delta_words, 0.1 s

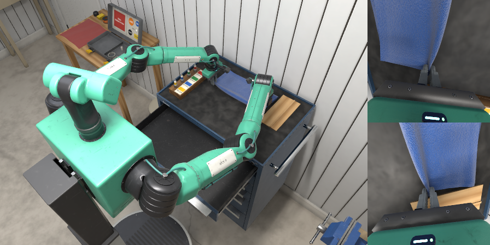R 306 1197 996, 10 99 9, 70 -13 71, 7. L 82 1197 1203, 9 99 10, -70 13 -70, 7. Base. Camera 2175, -5 79 61, 100 7 0

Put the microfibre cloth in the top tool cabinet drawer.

R near 1 tipaway 0 close 1 L down 1 tipaway 0 close 2 B500500500
